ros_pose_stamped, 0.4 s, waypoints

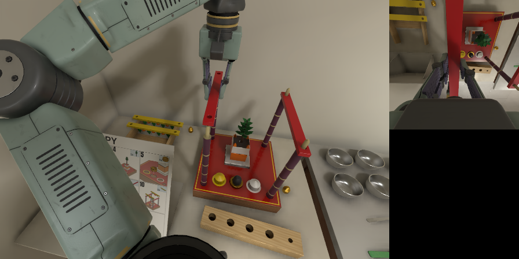R 604 -169 1107, 0 1 -100, -43 -90 -1, 23. Base. Head -14 44. Camera 236 -20 1346, 69 -18 -70, -25 -97 0
pose: {position: {x: 0.6036, y: -0.1695, z: 1.1065}, orientation: {x: -0.975, y: 0.222, z: 0.002, w: 0.005}}
gripper: {position: 0.0225}
base: {forward: 0.0000, left: 0.0000, turn_left: 0.000}
head: {pan: -0.249, tilt: 0.772}

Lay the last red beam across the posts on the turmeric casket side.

pose: {position: {x: 0.6033, y: -0.1705, z: 1.1015}, orientation: {x: -0.975, y: 0.224, z: 0.000, w: 0.004}}
gripper: {position: 0.0147}
base: {forward: 0.0000, left: 0.0001, turn_left: 0.000}
